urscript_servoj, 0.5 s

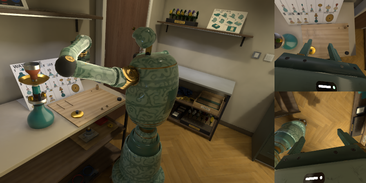R joints 92 14 87 122 52 122 2, 192 -568 175, 0 0 -100, 0 -100 0, 110. L joints 138 66 -103 126 122 -92 70, 470 255 346, 47 -15 -87, -31 -95 0, 54. Torso joints 275. Base. Camera -384 918 716, 44 -78 -44, -83 -54 13
servoj([1.6045, 0.2530, 1.5198, 2.1229, 0.9116, 2.1253, 0.0427]) # right
rq_move(0) # right
servoj([2.4084, 1.1599, -1.8033, 2.1984, 2.1282, -1.5987, 1.2190]) # left
rq_move(129) # left
set_torso([0.275])
set_base([0.000, 0.000, 0.0000])

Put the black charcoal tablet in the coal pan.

servoj([2.1842, 0.9891, -1.8109, 2.3272, 1.8539, -1.2968, 1.0973]) # left
rq_move(130) # left
set_base([0.000, 0.000, -0.0001])
